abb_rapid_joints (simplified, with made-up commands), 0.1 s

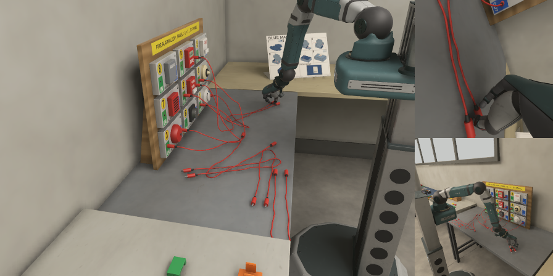R joints 47 73 94 -32 -44, 458 -438 815, -12 -47 -87, 97 -23 -2, 8, tips 15 31 124, 16 63 125, 7 43 71. Torso joints 796. Base. Camera 155 1236 1442, 34 -83 -45, -93 -36 -4
MoveAbsJ [46.5,73.0,94.1,-32.1,-43.7], v10, fine, tool0;
g_MoveTo 7.7;
Set_thumb [15.1,30.7,123.6];
Set_index [15.6,63.4,124.7];
Set_middle [6.5,43.3,70.7];
Set_torso [795.7];
Set_base [0.0,0.0,0.0];

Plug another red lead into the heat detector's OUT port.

MoveAbsJ [45.8,74.7,95.6,-40.6,-53.8], v400, fine, tool0;
g_MoveTo 8.0;
Set_index [15.4,64.0,124.5];
Set_middle [6.4,43.2,71.2];
